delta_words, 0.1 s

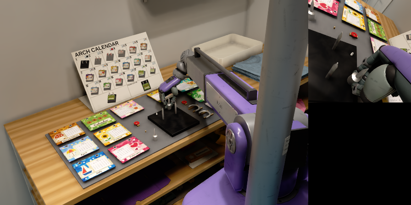R 19 744 1226, 1 100 -9, -98 -1 -21, 2, tips 14 37 121, 24 61 122, 5 46 120, -8 29 64, -17 31 56. Base. Camera 785, -3 51 86, 100 6 0

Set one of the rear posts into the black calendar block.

R right 2 down 1 near 1 cw 7 close 2t506511496i498490497m500499500r500500500l500500501 B500500500
